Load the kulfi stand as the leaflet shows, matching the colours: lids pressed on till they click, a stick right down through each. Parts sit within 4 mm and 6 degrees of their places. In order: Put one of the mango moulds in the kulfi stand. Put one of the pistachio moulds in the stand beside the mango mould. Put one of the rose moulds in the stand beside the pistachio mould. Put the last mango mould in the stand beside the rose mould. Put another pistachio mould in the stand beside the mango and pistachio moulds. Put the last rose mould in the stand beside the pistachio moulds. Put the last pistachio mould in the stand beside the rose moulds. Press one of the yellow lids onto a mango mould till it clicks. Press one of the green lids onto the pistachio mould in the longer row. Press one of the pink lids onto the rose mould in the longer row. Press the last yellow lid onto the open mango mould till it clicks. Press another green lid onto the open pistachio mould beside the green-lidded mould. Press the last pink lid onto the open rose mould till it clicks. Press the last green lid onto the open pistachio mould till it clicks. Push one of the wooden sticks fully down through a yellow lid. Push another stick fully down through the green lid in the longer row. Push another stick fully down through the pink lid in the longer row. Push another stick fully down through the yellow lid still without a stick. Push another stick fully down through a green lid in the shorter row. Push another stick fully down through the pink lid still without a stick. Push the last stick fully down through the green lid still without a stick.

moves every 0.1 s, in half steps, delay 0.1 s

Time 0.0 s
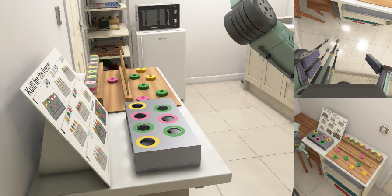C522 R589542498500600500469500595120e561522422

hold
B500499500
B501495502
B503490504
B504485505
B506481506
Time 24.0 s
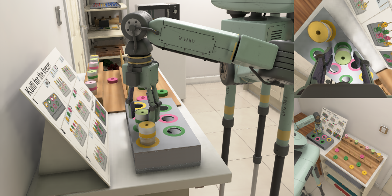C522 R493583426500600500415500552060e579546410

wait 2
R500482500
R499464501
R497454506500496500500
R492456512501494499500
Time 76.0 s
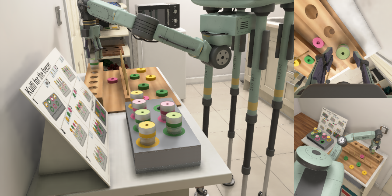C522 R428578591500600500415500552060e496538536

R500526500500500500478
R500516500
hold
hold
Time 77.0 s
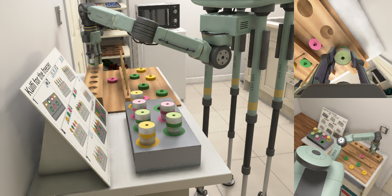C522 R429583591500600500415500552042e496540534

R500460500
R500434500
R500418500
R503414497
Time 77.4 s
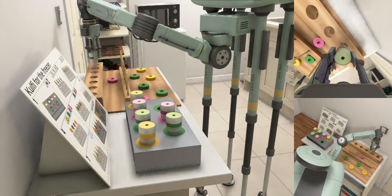C522 R428573591500600500415500552042e496537536

R506418492
R519428471
R533438445
R545454420e545466431
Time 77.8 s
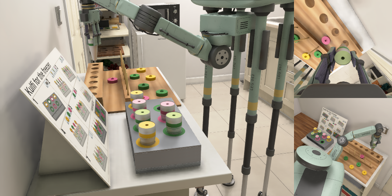C522 R431557587500600500415500552042e499530540

R553466410
R556476407
R557482406
R557486403
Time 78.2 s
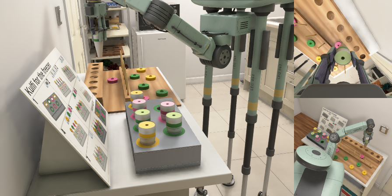C522 R442550568499600500415499552042e510525523

R559488402
R557492403
R557494403
R559494402
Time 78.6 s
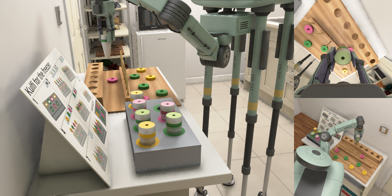C522 R455548547499600500415499552042e523524507

R559494404
R559496404
R559496402
R557494403e572508460
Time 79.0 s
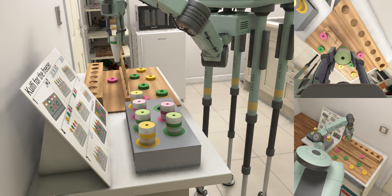C522 R467546527500600500415500552042e538526494

R556494404e577498472
R557494403e580494477
R557494406e577496483
R557496406e574494488
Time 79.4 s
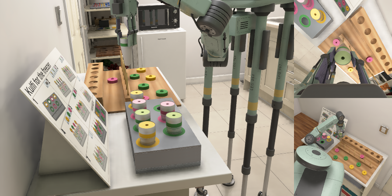C522 R479545506500600500415500552042e555527487

R557496403e571494494
R557496403e565496497
R557498406e558498498
R559504404e555502498
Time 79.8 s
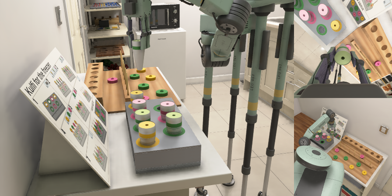C522 R492544486500600500415500552042e570526485

R557508403e550504498
R553514410e543510496
R548522417e536520491
R538536438e531524490
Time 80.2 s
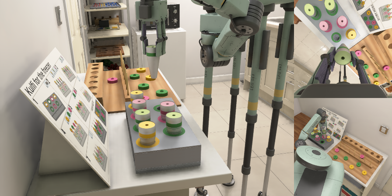C522 R504547466500600500415500552042e581527484

R524546458
R512558481
R503566494
R500558500
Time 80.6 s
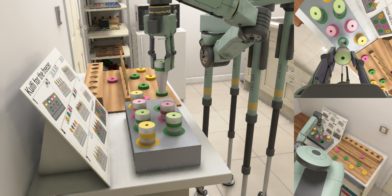C522 R508558458500600500415500552042e587533481

R500542500
R500526500
R499514501
hold
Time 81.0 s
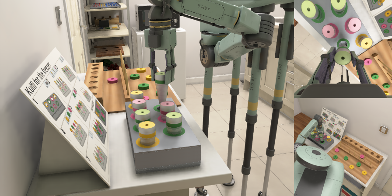C522 R508566458500600500415500552042e589538479

R500500500
hold
R500500500
R501502501
R501512501
R501524501
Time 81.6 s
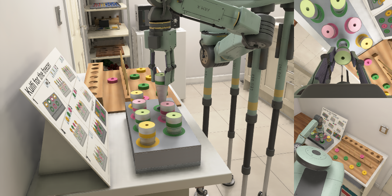C522 R508567458500600500415500552042e590538479

R500538500
R500544500
R501548501
R501546501
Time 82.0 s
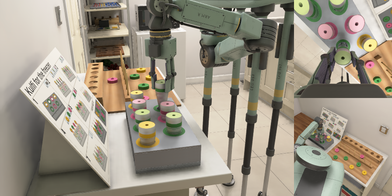C522 R508574458500600500415500552042e591542478

R500536500
R500524500
R500516500
R500512500
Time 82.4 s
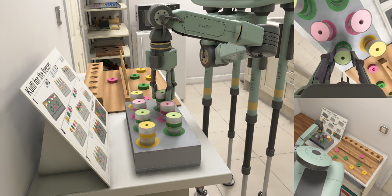C522 R508582458500600500415500552042e593546477

R500506500
hold
hold
R500502500500500500518
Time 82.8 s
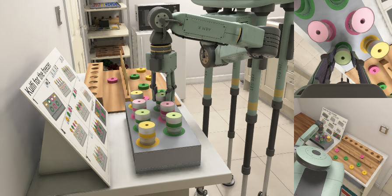C522 R508584458500600500415500552042e593547476

hold
hold
hold
hold
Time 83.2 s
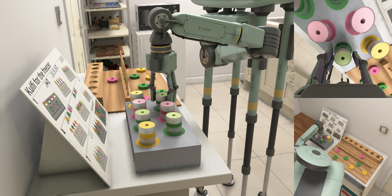C522 R508584458500600500415500552059e594547476

hold
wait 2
R500486500
R500470500
R500452500e493472510
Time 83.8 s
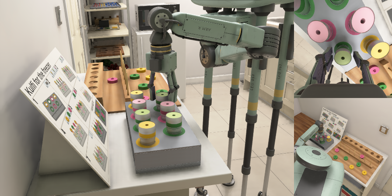C522 R508583458500600500415500552060e593546477

R500444500e491468511
R500444500e488472508
R500452500e488476508
R500466500
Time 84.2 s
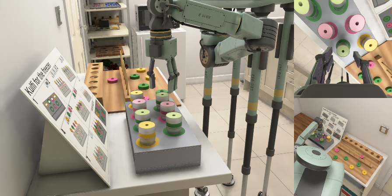C522 R509572458500600500415500552060e591540478

R500476500
R500488500
hold
hold
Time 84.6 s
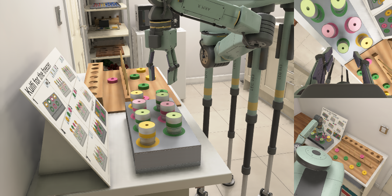C522 R509566458500600500415500552060e590538479

B501501500
B504506505
B509515512
B514524519
B517529522
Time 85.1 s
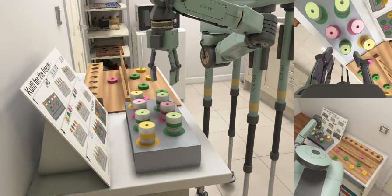C522 R511566454500600499414501551060e592538476

B516528521
B513522516
B507511508
hold
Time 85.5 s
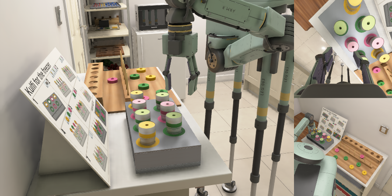C522 R521566434500600500411500546060e601538461

hold
hold
hold
hold
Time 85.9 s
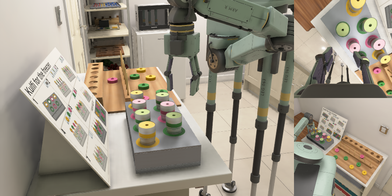C522 R522566433500600500411500546060e601538461

hold
R500488500500500500503
R500480503
R498482513
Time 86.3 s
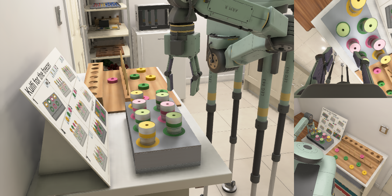C522 R522565433500600500411500546061e601537461

R495494527
R491502549
R490508569
R488510587
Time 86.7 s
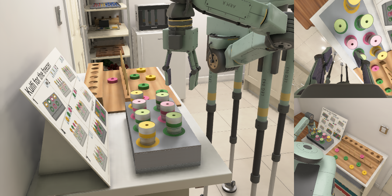C522 R521564439500600500411500546063e601536462

R487514600
R482516607e503486509
R483518608e498482510
R483516606
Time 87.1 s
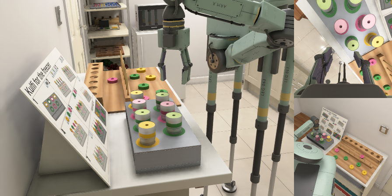C522 R518566459500600499411501546063e603534463

R483516606
R482518607e468508486
R483518606e461508484
R483518606e450508484
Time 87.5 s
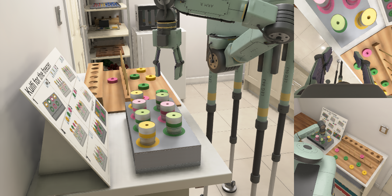C522 R514570482500600499411501545063e599532463

R483518608e440506485
R483518608e427510486
R483518608e416510488
R482516607e404514491
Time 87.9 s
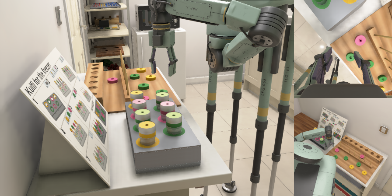C522 R511574505500600499411501546063e587533461

R482516604e395516496
R482518607e394508509
R482518604501498501500e393502520
R483518606e390504529
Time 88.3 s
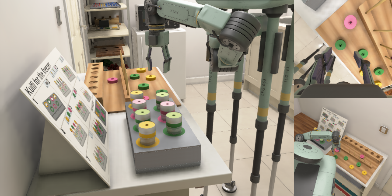C522 R507578527500600499411501546063e565534461

R483520608e380512538
R482520604e379518547
R483518606e385514558
R484518603e392516565
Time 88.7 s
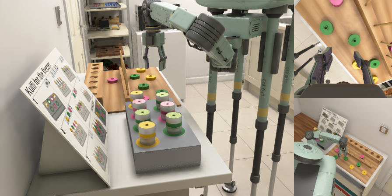C522 R504582550500600499411500545063e540536469

R484518597e404514570
R487518586e427504565
R489516570e441510555
R491514549e453520541
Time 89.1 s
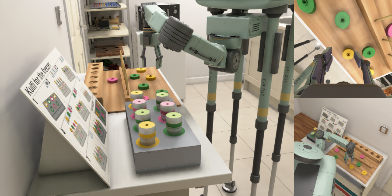C522 R501586570500600499411501545063e520537483

R493514531e468524524
R497520514e483520511
R498524504
R500520500
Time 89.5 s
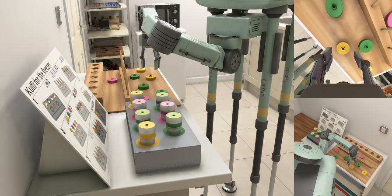C522 R500589578500600500411500545063e513541490

R500514500
hold
hold
hold
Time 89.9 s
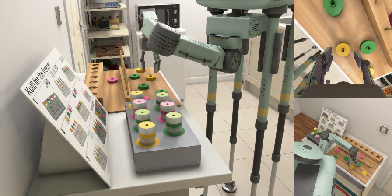C522 R500592578500600500411500545063e512543489

R500512500
R499526499
R499536499
R500538500
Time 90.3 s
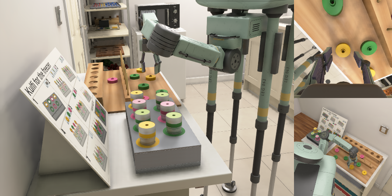C522 R500595578500600500411500545063e512544489

R501532499
R500522500500500500477
R500512500
hold
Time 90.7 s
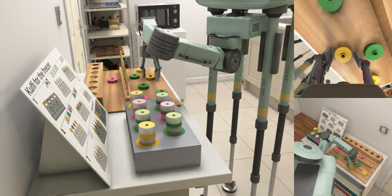C522 R500602578500600500411500545063e511547488

hold
R500500500
hold
hold
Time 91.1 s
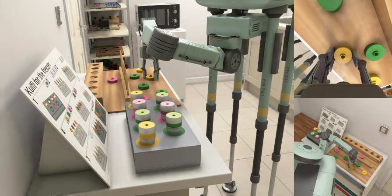C522 R500602578500600500411500545050e511547488

hold
hold
R500482500
R500464500
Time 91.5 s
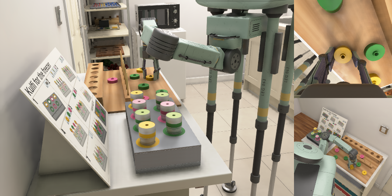C522 R500602578500600500411500545050e511547488

R500456494
R501456486
R500460462
R498464436
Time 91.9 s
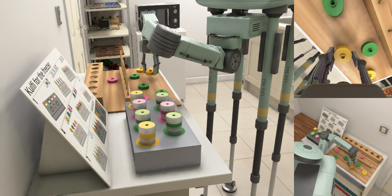C522 R500594577500600500411500545050e513544488

R497470412
R497472397
R498476390e582510429
R498478390e593496435
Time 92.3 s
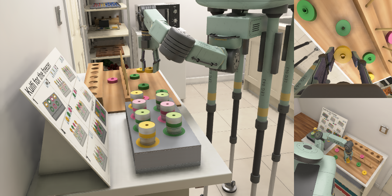C522 R499587559499600501411499545050e525546475

R497480388e603488443
R497480388e602490451
R498482390e599488462
R498482390e593490471
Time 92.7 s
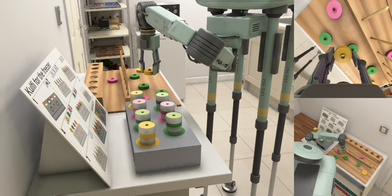C522 R499582535500600501411499545050e546546462

R498482387e584498476
R497484388e580492486
R495484389e570494490
R497482391e565488497
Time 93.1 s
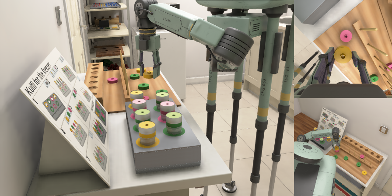C522 R498578511500600501411500545050e565545456

R497482391e558484501
R497482388e545494499
R497484388e538490503
R496484387e532482508
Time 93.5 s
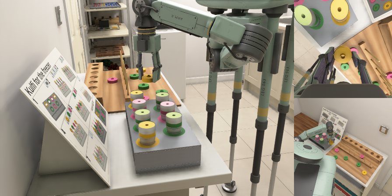C522 R498574488500600501411500545050e577543456

R497482391e520486506
R497482391
R495484389
R495486389
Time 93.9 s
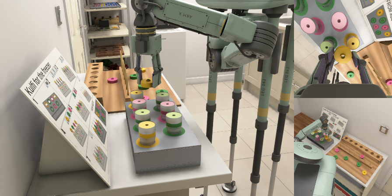C522 R497571464500600500411500545050e582541456

R495486389
R494484391
R496484387
R494488388
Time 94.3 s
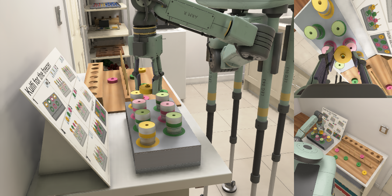C522 R497567440500600501411500545050e578542456

R494490391
R492492398497500500500
R495496412
R495502430
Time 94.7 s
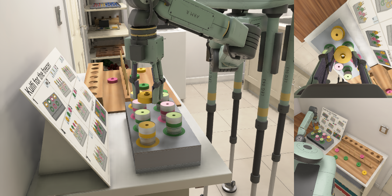C522 R496565417500600501411499545050e567541457

R496510455
R494520476
R495530488
R497536497
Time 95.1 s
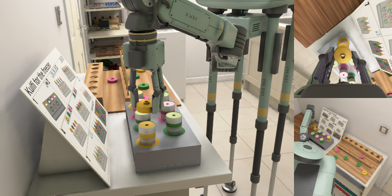C522 R496566406500600500411500545050e560541459

R499528501
R499516501
hold
hold
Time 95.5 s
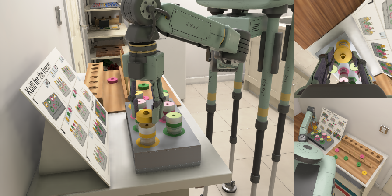C522 R496572405500600500411500545050e562544457

hold
R500510503
R498522504
R499528501
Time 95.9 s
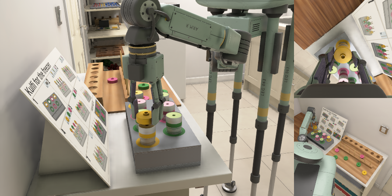C522 R496574406500600500411500545050e563545457

R499528501
R499526501
R500524500
R500520500
